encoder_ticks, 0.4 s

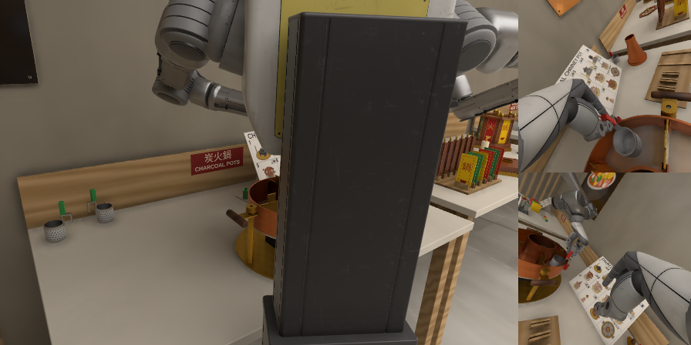R joints 34 83 -60 90 -18 52 75, 546 -355 322, 12 41 -90, 24 87 43, 21, tips 14 25 134, 16 78 136, 7 47 80, -11 43 72. L joints 66 28 -94 127 22 -89 104, 471 -60 234, -1 -2 -100, -97 25 0, 0, tips 17 -40 133, 17 -63 135, 7 -49 68, -12 -46 60. Torso joints 863. Base. Camera -595 183 577, 94 -9 -34, -9 -100 3
2430,2997,1370,3077,1840,2643,2898,21,14,25,134,16,78,136,7,47,80,-11,43,72,2797,2366,978,3491,2295,1034,3237,0,17,-40,133,17,-63,135,7,-49,68,-12,-46,60,863,0,0,2048

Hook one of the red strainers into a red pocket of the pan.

2430,2998,1371,3078,1840,2643,2899,21,14,25,134,17,77,135,6,48,80,-10,43,71,2780,2361,960,3470,2269,1052,3239,0,21,-76,115,25,-27,115,7,-49,68,-11,-46,60,862,0,0,2048
